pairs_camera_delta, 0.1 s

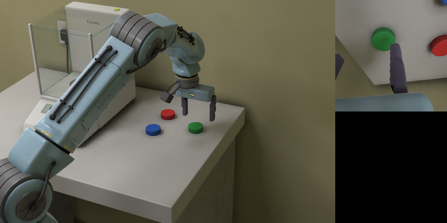R 56 -1 1610, 2 87 49, -90 -19 39, 72. Camera 1652, -3 -87 -49

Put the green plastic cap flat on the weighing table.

position x=-6 y=+0 z=+17 rotation rx=+0.2 ry=+0.1 rz=-0.1
